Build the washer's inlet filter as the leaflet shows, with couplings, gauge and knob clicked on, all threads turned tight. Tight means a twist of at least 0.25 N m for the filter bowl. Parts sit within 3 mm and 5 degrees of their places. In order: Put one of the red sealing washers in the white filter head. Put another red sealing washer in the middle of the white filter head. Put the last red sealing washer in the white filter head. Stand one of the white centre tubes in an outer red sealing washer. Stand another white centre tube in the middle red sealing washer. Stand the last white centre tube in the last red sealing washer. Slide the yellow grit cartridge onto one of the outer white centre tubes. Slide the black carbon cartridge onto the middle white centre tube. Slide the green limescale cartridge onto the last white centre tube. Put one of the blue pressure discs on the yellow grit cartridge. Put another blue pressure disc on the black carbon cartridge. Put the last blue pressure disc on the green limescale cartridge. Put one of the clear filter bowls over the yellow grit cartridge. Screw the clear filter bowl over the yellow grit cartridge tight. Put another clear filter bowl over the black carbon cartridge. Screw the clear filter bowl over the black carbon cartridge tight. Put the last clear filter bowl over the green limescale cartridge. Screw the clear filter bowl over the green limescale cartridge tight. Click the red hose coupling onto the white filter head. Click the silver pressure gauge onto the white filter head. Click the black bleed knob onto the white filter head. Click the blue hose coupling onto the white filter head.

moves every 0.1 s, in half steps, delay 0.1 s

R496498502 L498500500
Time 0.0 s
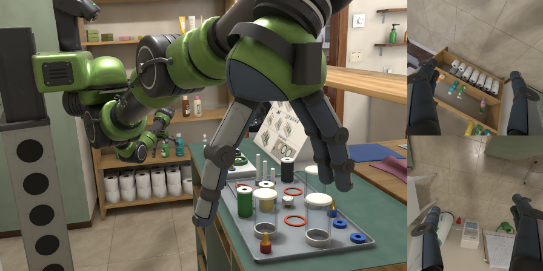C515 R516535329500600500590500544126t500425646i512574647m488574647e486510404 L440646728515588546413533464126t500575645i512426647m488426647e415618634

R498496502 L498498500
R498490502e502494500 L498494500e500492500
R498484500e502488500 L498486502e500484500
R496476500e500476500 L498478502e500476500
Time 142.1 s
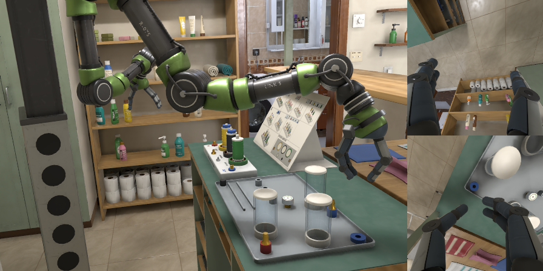C515 R586578443500600500426500568026t500478645i512521646m488521646e490531478 L426574673510598516402507519126t500575645i512426647m488426647e395543590

hold
hold
hold
R500526504 L500502504
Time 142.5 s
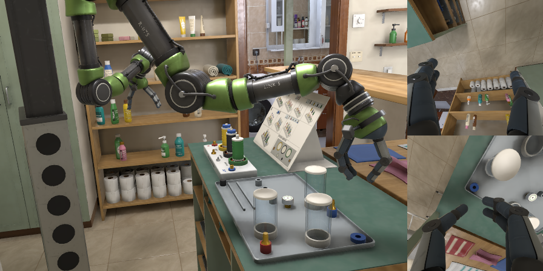C515 R585578442500600500426500568026t500478645i512521646m488521646e489531478 L425573672510598517402507519126t500575645i512426647m488426647e395543589

R500558502
R498592500
R498612496
R498620496
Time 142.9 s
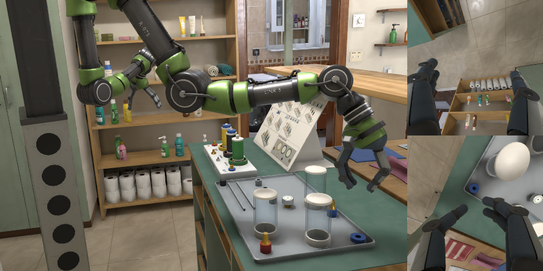C515 R586587442500600500426500568026t500478645i512521646m488521646e490531478 L426574673510598516402507519126t500575645i512426647m488426647e395543589

R498614498
R498594500
R498570502
R498542502
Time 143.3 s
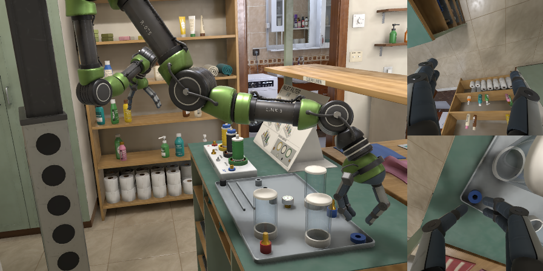C515 R586604442499600500426500568026t500478645i512521646m488521646e492530477 L426573672510598516402507519126t500575645i512426647m488426647e395543589

hold
R496504500
hold
hold
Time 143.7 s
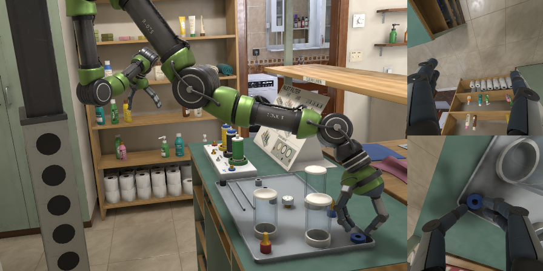C515 R586612442500600500426500568026t500478645i512521646m488521646e494529477 L426574672510598516402507519126t500575645i512426647m488426647e395543589

hold
R498500500
R498502500
R498506500
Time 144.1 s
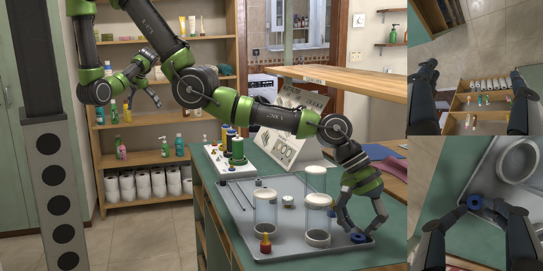C515 R586612442500600500426500568026t500478645i512521646m488521646e494529477 L426574672510598516402507519126t500575645i512426647m488426647e395543589

R498506498
R496508498
R496508500
R496506500
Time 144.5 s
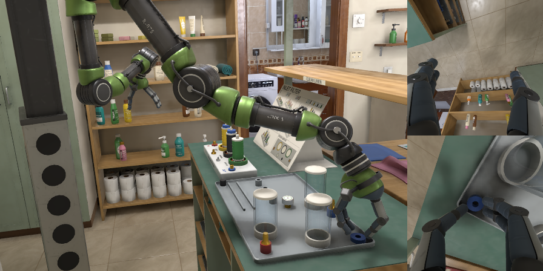C515 R586613442500600500426500568026t500478645i512521646m488521646e494528476 L426574672510598516402507519126t500575645i512426647m488426647e395543589

hold
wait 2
Rt500505500i500495500m500496500
hold
Rt500505500m500496500
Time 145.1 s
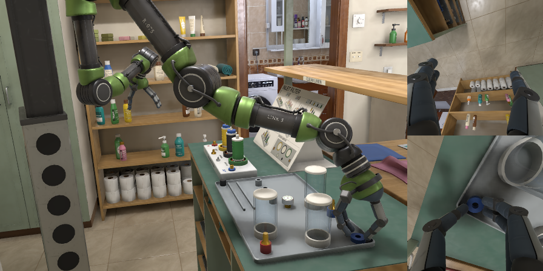C515 R586614441500600500426500568022t500480645i512519646m488520646e495528476 L426574672510598516402507519126t500575645i512426647m488426647e395543589

Rt500505500i500495500m500496500
Rt500505500i500495500m500496500
Rt500505500i500495500m500496500
Rt500502499i500499499m500499499
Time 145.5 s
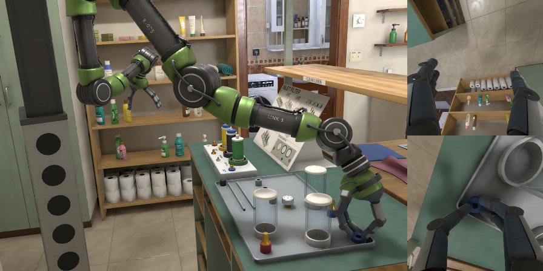C515 R586614441500600500426500568014t500485646i512515647m488516647e495528476 L426574672510598516402507519126t500575645i512426647m488426647e395543589

R498500502t500506497i500496498m500496498
Rt500509495i500493496m500493497
Rt500511495i500491496m500492497
R498488500i500491497
R498466500
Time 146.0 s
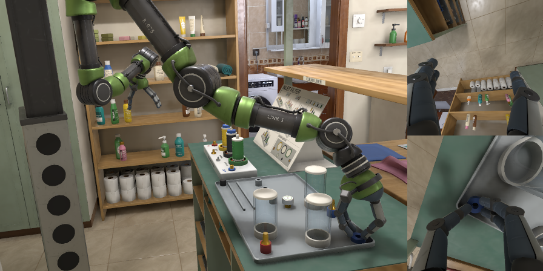C515 R586614442500600500426500568014t500485645i512516646m488517646e495528476 L426574672510598516402507519126t500575645i512426647m488426647e395543589

R495436508
R486410523
R476398546
R465402569
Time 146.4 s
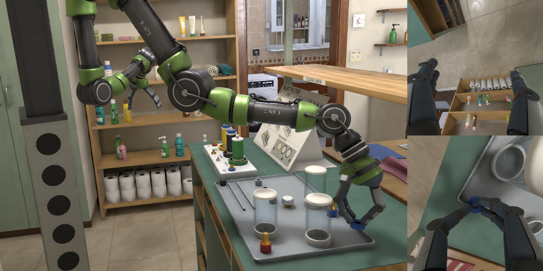C515 R585604444500600500426500568014t500485645i512515647m488517646e491531478 L426573672510598516402507519126t500575645i512426647m488426647e395543589

R455414590
R450428604
R445440611
R443450615500498502500
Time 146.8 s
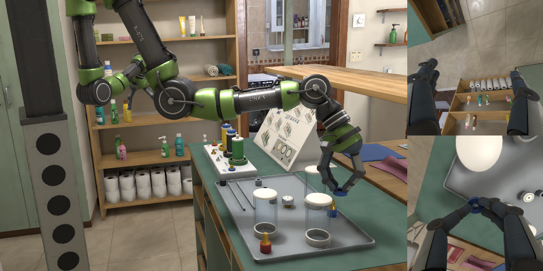C515 R579591456501600500426501567013t500486645i512515646m488517647e481536484 L425574672510598516402507519126t500575645i512426647m488426647e395543589

R443458617
R443462619
R443468621
R441472621
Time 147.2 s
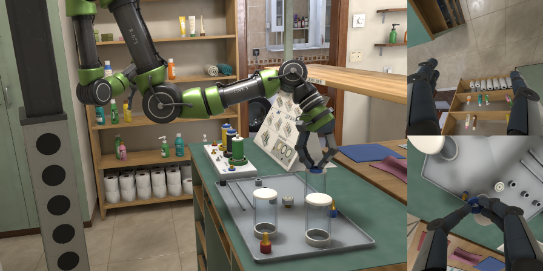C515 R570583476501600499426501567013t500486645i512515646m488517647e471540490 L426574672510598516402507519126t500575645i512426647m488426647e395543589

R440476623502498502500
R442478623
R442482623
R442482623
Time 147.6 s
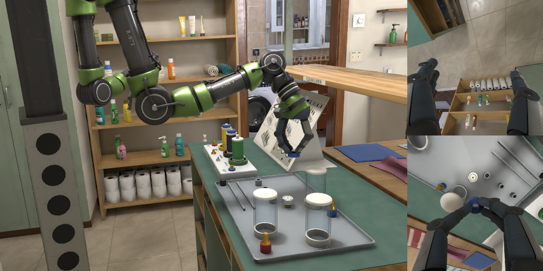C515 R559578499500600499425501566013t500486645i512515646m488517647e464542494 L425574672510598516402507519126t500575645i512426647m488426647e395543589

R441484621
R441486621500498500500
R441486621
R440488623
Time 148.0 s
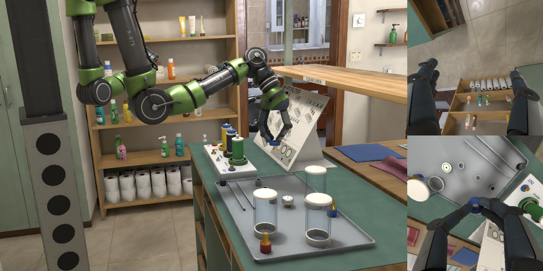C515 R551576517500600499425501566013t500486645i512515646m488517647e460542497 L425574672510598516402507519126t500575645i512426647m488426647e395543589

R442488623502498500500
R442490623
R443492621
R441496621502498502500
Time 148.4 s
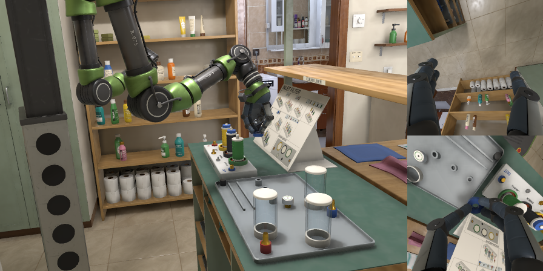C515 R540574541501600499424501565013t500486645i512515646m488517647e460542502 L425574672510598516402507519126t500575645i512426647m488426647e395543589

R443500617
R445506611
R455514594
R465524569
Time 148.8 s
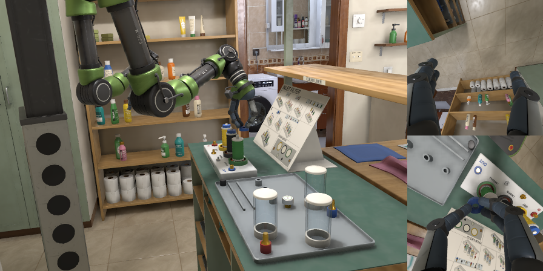C515 R531574561500600499423501564013t500486645i512515646m488517647e461540509 L425574673510598516402507519126t500575645i512426647m488426647e395543589

R478524542
R488516519
hold
hold
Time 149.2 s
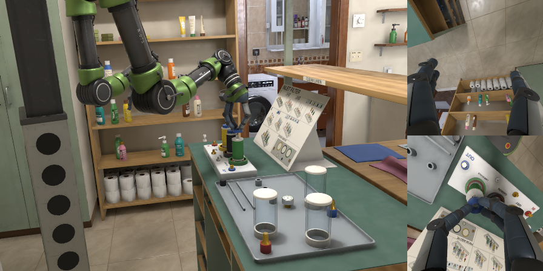C515 R527578569500600499424500564013t500486645i512515646m488517647e462539513 L425574673510598516402507519126t500575645i512426647m488426647e395543589

hold
R498498498
hold
R498498496
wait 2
R498500496
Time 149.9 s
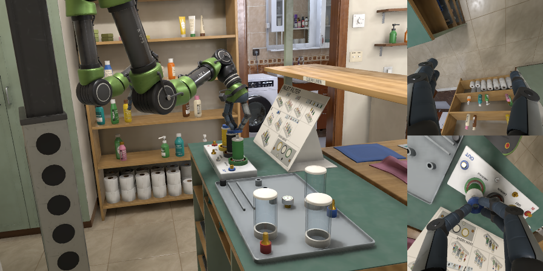C515 R527578569500600500423500564013t500486645i512515646m488517647e462539513 L425574673510598516402507519126t500575645i512426647m488426647e395543589

R497504494
R495508491
R495512491502500500500
R497512494
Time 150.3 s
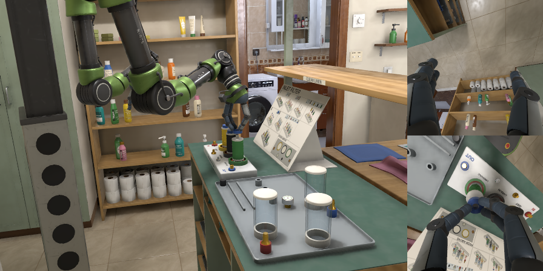C515 R527579568500600500423500564013t500486645i512515646m488517647e462540512 L425574673510598516402507519126t500575645i512426647m488426647e395543589

R498512496
R498512496
R498514498
R498514498
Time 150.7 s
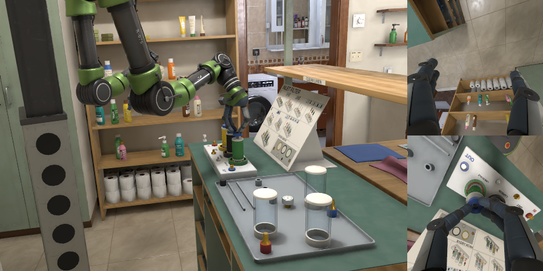C515 R526581567500600501423499564013t500486645i512515646m488517647e461540511 L425574673510598516402507519126t500575645i512426647m488426647e395543589

R498512498
R498510498
hold
hold
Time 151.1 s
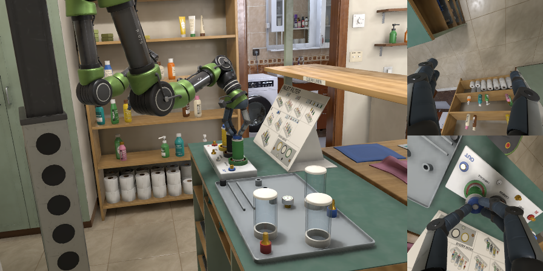C515 R526583567500600500423499564013t500486645i512515646m488517647e461540511 L425574673510598516402507519126t500575645i512426647m488426647e395543589

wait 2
Rt500507497i500495498m500494498
R500496498t500493500i500508500m500506500
Rt500478501i500522500m500519500
R500492496t500472501i500526500m500524500
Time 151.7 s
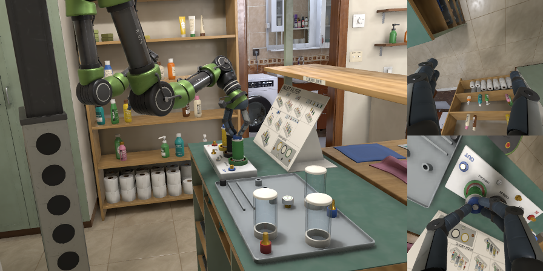C515 R526583567500600501423499564014t500485644i512515646m488518646e461540511 L425574673510598516402507519126t500575645i512426647m488426647e395543589

R507486485
R517480467i500511500
R531480443
R544484420i500502500
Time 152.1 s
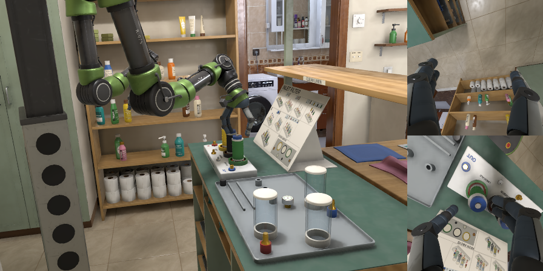C515 R528582566500600501423499564064t500459646i512540646m488540647e461540510 L425574673510598516402507519126t500575645i512426647m488426647e395543589

R555490403
R560496391
R565502388500498500500
R565504388
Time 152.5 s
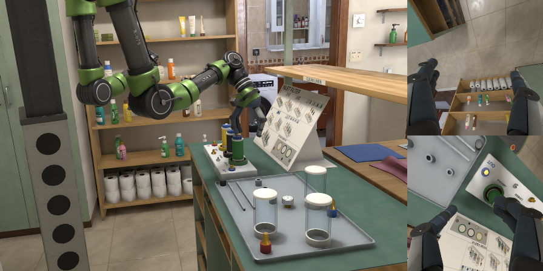C515 R536580551499600501423499564067t500458645i512541647m488541646e461541505 L425574673510598516402507519126t500575645i512426647m488426647e395543589

R565506388500500500500
R565506388
R565508388500500500500
R565508388
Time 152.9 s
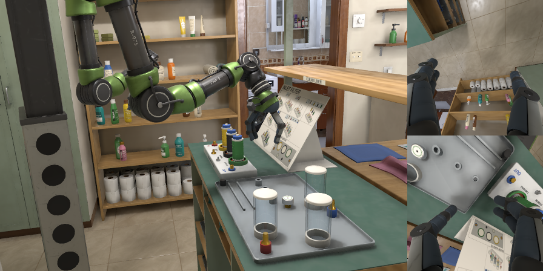C515 R546580535499600501423498564067t500458645i512542647m488541646e461542500 L425574672510598516402507519126t500575645i512426647m488426647e395543589

R565510388500500500500
R567508388
R565508388500500500500
R565508390500500500500
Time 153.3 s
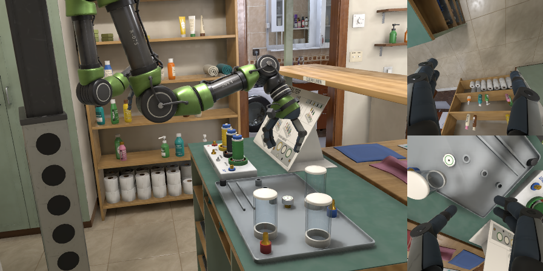C515 R558582516498600502423497564067t500458645i512542647m488541646e466541497 L425574672510598516402507519126t500575645i512426647m488426647e395543589

R560508395
R555508405
R543506422
R532504439500500500500
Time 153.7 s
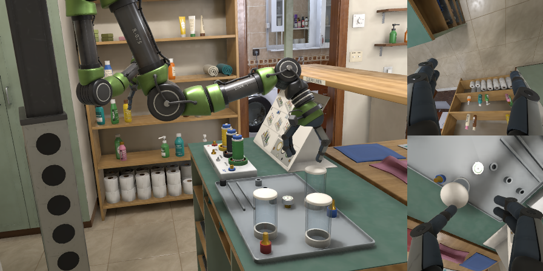C515 R570584496497600502423496564067t500458645i512542647m488541646e473539494 L426574672510598516402507519126t500575645i512426647m488426647e395543589

R517500463
R508498483
hold
hold
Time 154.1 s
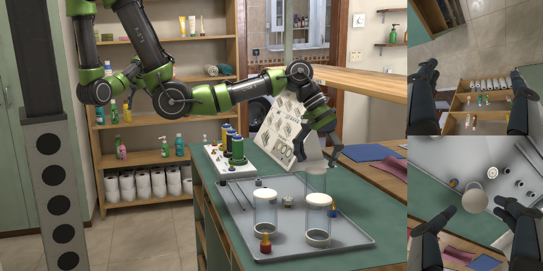C515 R574585488497600503423496564067t500458645i512542647m488541646e477538493 L426574672510598516402507519126t500575645i512426647m488426647e395543589

hold
hold
R498500500
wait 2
R498502502
R498506500
R498510500
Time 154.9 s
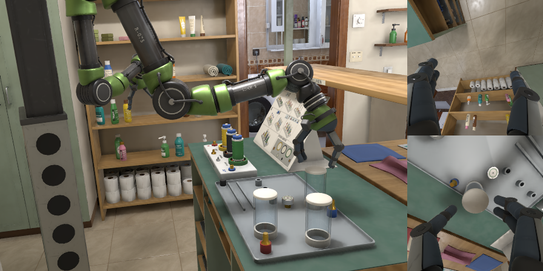C515 R574585488497600502423496564067t500458645i512542647m488541646e477538493 L426574672510598516402507519126t500575645i512426647m488426647e395543589

R498512500
R498512500
R498512500
R498512500
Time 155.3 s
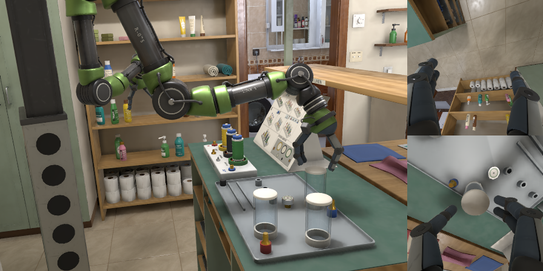C515 R574587488497600502423496564067t500458645i512542647m488541646e476538493 L426574672510598516402507519126t500575645i512426647m488426647e395543589

R498512500
R498512500
R498512498
R498512498
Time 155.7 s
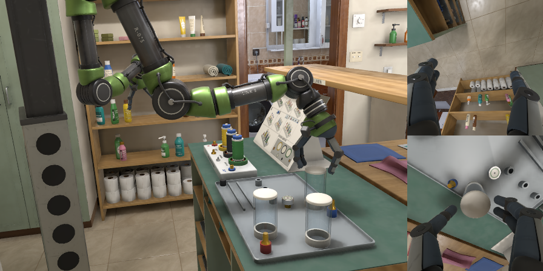C515 R574589488497600502423496564067t500458645i512542647m488541646e476538493 L426574672510598516402507519126t500575645i512426647m488426647e395543589

R498512498
R498512500
R498512500
R498510500
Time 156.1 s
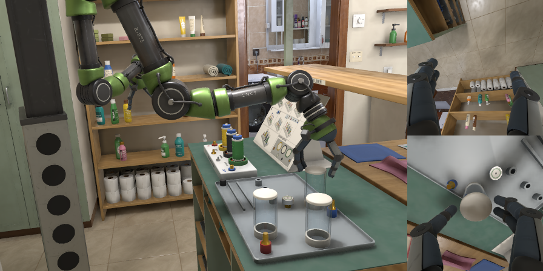C515 R574592488497600502423496564067t500458645i512542647m488541646e476538493 L426574672510598516402507519126t500575645i512426647m488426647e395543589

hold
hold
R498500500
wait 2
Rt500505500i500495500m500495500
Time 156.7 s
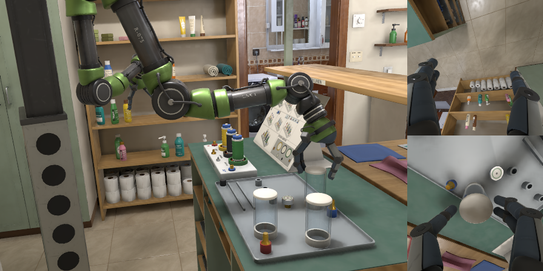C515 R574593488497600502423496564067t500458645i512542647m488541646e476538493 L426574672510598516402507519126t500575645i512426647m488426647e395543589

hold
Rt500505500i500495500m500495500
Rt500505500i500495500m500495500
Rt500505500i500495500m500495500
Rt500505500i500495500m500495500
Rt500501500i500499500m500499500
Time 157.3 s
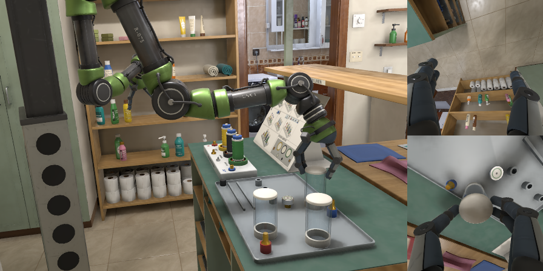C515 R574593488497600502423496564053t500465646i512535647m488535647e476538493 L426574672510598516402507519126t500575645i512426647m488426647e395543589

Rt500507498i500495499m500495499
Rt500513497i500491498m500491498
Rt500516496i500488498m500488498
R496488504
R493468509500496498500t500515497i500487498m500487498
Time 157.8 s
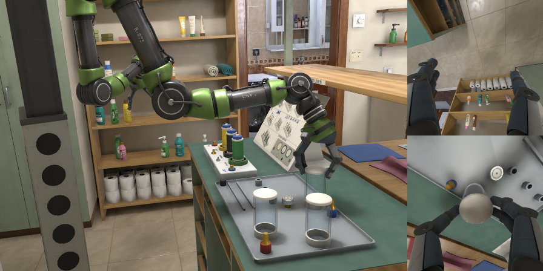C515 R574593488497600502423496564051t500466645i512534646m488534646e476538493 L426574672510598516402507519126t500575645i512426647m488426647e395543589

R485448531500490498500
R472436560500480500500
R460434587500470500500
R450438604500464500500
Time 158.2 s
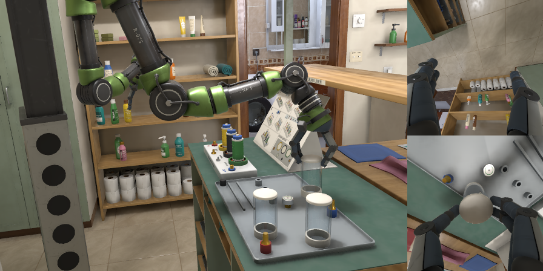C515 R573587492497600502420497560051t500466645i512534646m488534646e474539494 L426574672510598516402507519126t500575645i512426647m488426647e395543589

R447442612500462500500
R445448615500460500500
R447452618500460500500
R445456617502460500500
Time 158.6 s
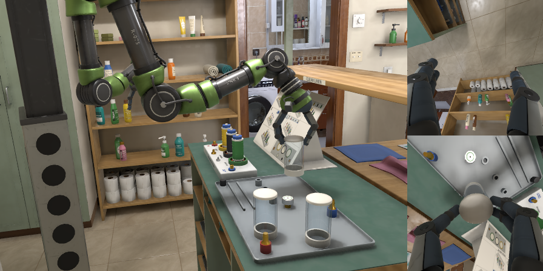C515 R563576513498600501408497539051t500466645i512534647m488534646e468540497 L425574672510598516402507519126t500575645i512426647m488426647e395543589

R445456619502460500500
R445456619502460500500
R445458619500460500500
R445460619500458502500
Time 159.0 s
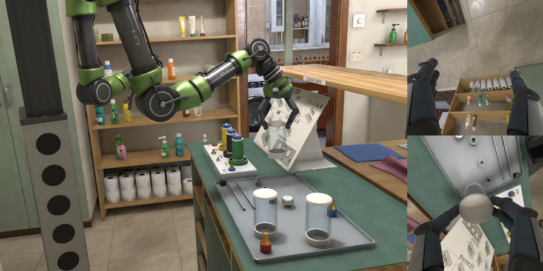C515 R554569534498600500401498516051t500466645i512534647m488534646e465541500 L426574672510598516402507519126t500575645i512426647m488426647e395543589

R447460620500458502500
R447460620502460502500
R445460619502460500500
R443462619502460500500
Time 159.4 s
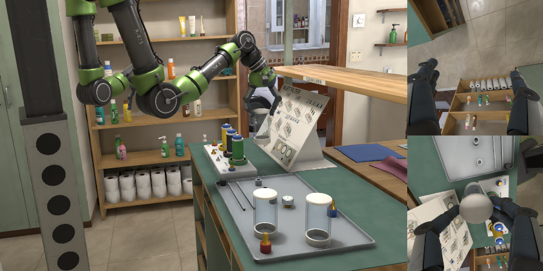C515 R545562554497600499400497492051t500466645i512534647m488534646e465540505 L425574672510598516402507519126t500575645i512426647m488426647e395543589

R445464619502458500500
R445466619500458502500
R445468621500458502500
R444470621500458502500
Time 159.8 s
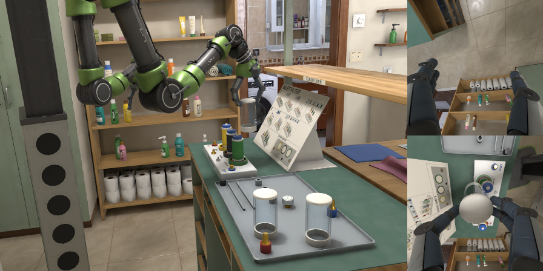C515 R536556575497600498405497468051t500466645i512534647m488534646e467538513 L425574673510598516402507519126t500575645i512426647m488426647e395543589

R444474621502458500500
R443478621502458500500
R445486617502460500500
R447496612502462502500
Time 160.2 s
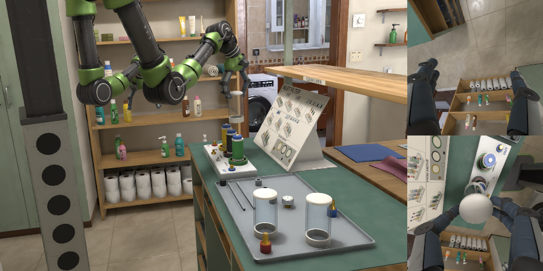C515 R527552596498600497416497446051t500466645i512534647m488534646e469535523 L425574673510598516402507519126t500575645i512426647m488426647e395543589

R457510592502468502500
R468524567502476502500
R480526538502486500500
hold
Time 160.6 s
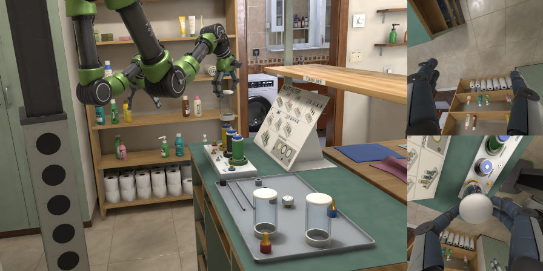C515 R520555612497600497427496432051t500466645i512534647m488534646e469531531 L425574673510598516402507519126t500575645i512426647m488426647e395543589

R496506502
hold
hold
hold
